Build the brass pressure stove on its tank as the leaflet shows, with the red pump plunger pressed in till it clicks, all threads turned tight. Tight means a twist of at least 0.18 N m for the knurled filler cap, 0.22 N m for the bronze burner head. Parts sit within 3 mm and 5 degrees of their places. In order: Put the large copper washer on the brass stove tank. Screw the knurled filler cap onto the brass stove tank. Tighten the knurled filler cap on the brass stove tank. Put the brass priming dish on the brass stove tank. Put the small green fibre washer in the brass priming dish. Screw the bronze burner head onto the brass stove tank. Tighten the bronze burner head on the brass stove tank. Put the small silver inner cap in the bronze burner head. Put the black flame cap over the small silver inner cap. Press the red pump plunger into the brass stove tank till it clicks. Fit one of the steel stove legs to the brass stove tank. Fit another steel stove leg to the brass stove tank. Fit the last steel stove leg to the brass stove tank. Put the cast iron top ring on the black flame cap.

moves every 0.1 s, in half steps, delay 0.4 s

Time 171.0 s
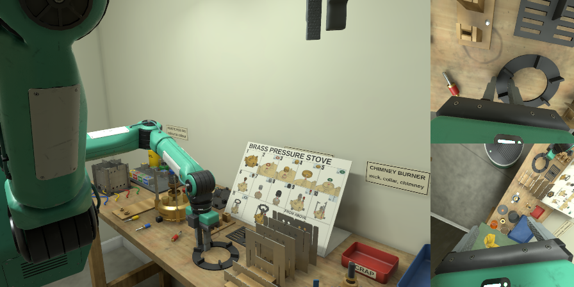C514 R537491358500600501510499600110e460478324 L487639465500600500568500426027e434559537

L494420507e486452509
L494420511498502500500
L491418516498504500500
L487418522498504498500
L483416531498506498500
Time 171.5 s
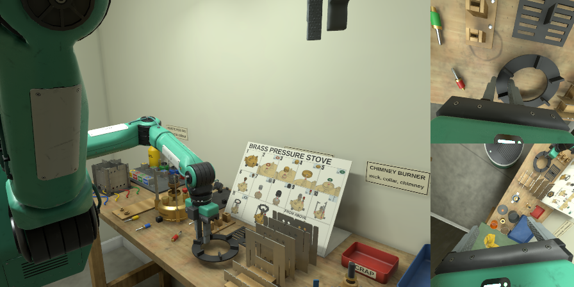C514 R537491358500600501510499600110e460478324 L487630465500600500568501426027e433554538

L480416539498508500500
L476420548498510498500
L471424559498512498500
L467430573498514498500
L463438580498516498500
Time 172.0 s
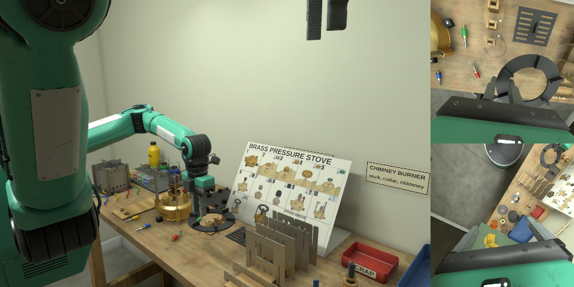C514 R537491358500600501510499600110e460479324 L485609470500600500565500424027e426543543

L459450592498518498500
L453458601498520500500e410498549
L450468606498520500500e404506548
L449472608498522498500e403514543
L449476610496522497500e405520538
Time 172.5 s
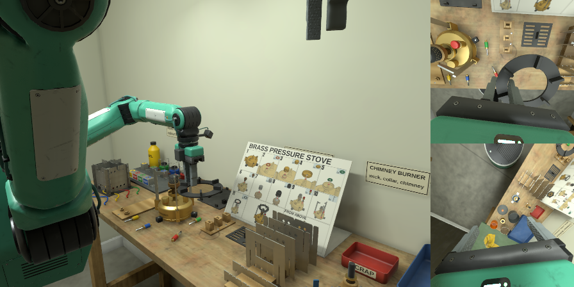C514 R537491358500600501510499600110e460479324 L477591486501600498555498417027e410536553

L449478610496522497500e406520532
L449486610498522498500e411522525
L453496601498520498500e423524519
L466522575498514500500e444526513
L478544549498510500500
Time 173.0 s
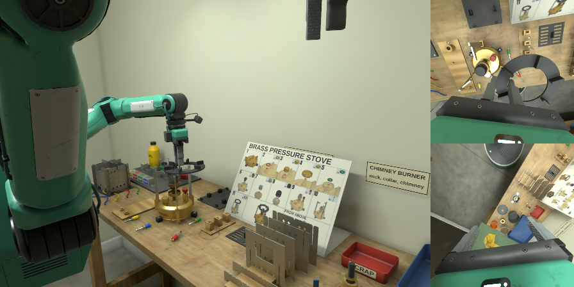C514 R537491358500600501510499600110e460479324 L465582514502600496538496408027e385538565

L489544522
L495528505
L498514500
L498504498
L498498498
